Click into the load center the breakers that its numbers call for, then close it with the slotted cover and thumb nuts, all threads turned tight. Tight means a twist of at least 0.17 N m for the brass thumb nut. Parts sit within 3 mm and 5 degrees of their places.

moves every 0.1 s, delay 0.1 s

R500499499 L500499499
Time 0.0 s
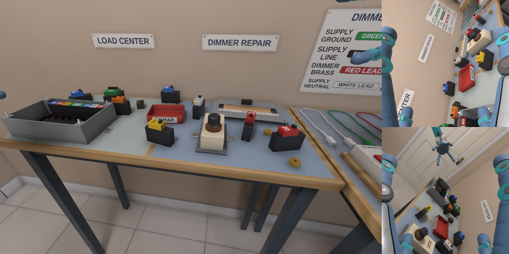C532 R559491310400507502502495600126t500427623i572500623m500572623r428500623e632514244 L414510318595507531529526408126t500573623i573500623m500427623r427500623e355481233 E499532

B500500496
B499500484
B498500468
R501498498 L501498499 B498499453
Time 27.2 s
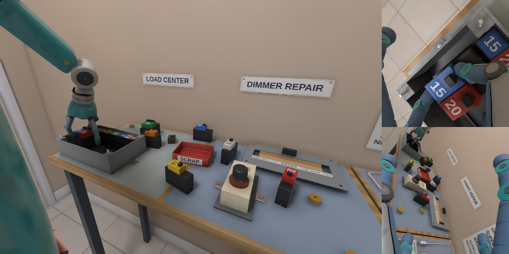C521 R602495236437507577577495564126t500427623i572500623m500572623r428500623e600518138 L404557385465592517544500590033t500522620i573500620m500475621r420500618e400456332 E548522

L499512500
hold
L499511499
L499510499
L499504499
L499499499
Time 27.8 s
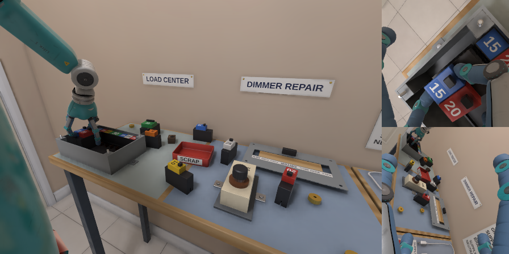C521 R602495236437507577577495564126t500427623i572500623m500572623r428500623e600518138 L404557385465592517544500590033t500522620i573500620m500475621r420500618e399456331 E548522

L499497500
L500497500
L500497500
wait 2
Lt500502499i516500492m500511495r486500491
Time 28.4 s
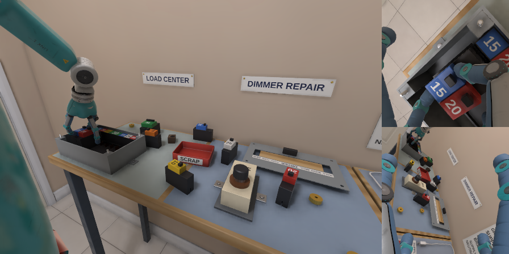C521 R602495236437507577577495564126t500427623i572500623m500572623r428500623e600518138 L405557384465592516544501590033t500522620i573500620m500475621r420500618e399455330 E548522

Lt500520500m500490499
Li514500493m500491499
Lt500520499m500490498
Lt500502501i505500497m500488501r497500498
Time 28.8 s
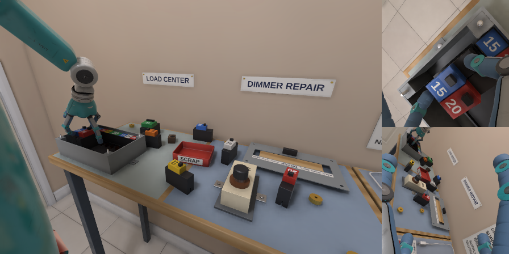C521 R602495236437507577577495564126t500427623i572500623m500572623r428500623e600518138 L405556384466592517544500590060t500541620i589500613m500468620r408500610e399455330 E548522

L499499499t500496502i506500496m500493502r496500497
Li507500495m500497503r496500497
Lt500497502i506500496
Li504500497r497500498
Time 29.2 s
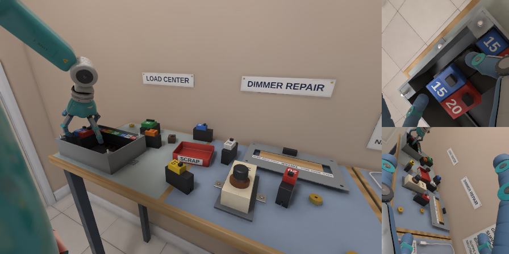C521 R602495236437507577577495564126t500427623i572500623m500572623r428500623e600518138 L404556384466592517544500590062t500537623i597500607m500462623r403500607e399455330 E548522

hold
Lt500501500i501500499
hold
L500498499
L501491499500501499500
L504483498499502499500
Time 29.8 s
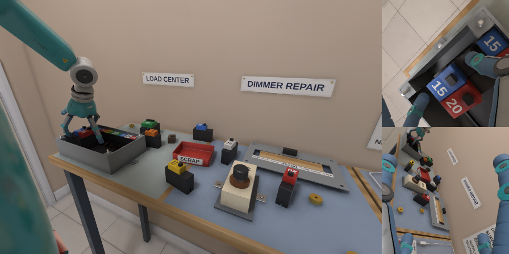C521 R602495236437507577577495564126t500427623i572500623m500572623r428500623e600518137 L405555384466593517545500589063t500538623i598500606m500462623r402500607e398455329 E548522

L512477492497507499500
L523474485495514499500
L533480480494520499500
L540488476493523498500
